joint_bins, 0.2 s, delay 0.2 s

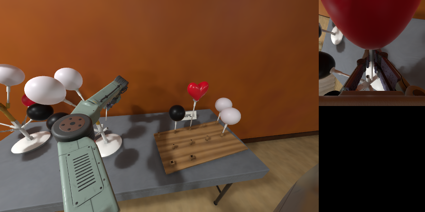R joints -16 105 95 57 -66 -90 145, 976 -37 240, 45 44 -77, 5 -88 -48, 8. Torso joints 607. Base. Camera 234 -45 640, 74 -42 -52, -50 -87 0

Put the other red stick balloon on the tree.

124 127 129 134 130 128 124 1 128 128 128 128
